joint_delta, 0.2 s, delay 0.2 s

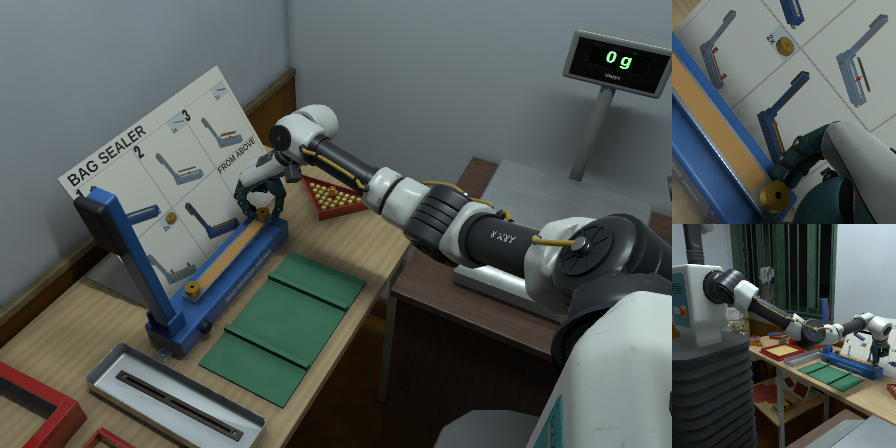R joints 36 43 56 52 -67 -32, 534 -569 940, -1 0 -100, 99 13 -1, 32, tips 15 23 124, 23 70 126, 6 71 125, -10 40 66, -22 39 60. Torso joints 421. Base. Camera 182 221 1722, 18 -70 -69, -97 -25 0

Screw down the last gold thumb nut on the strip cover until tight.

R542499442535475393500t500500500i500500500m500500500r500500499l500500500 B500500500
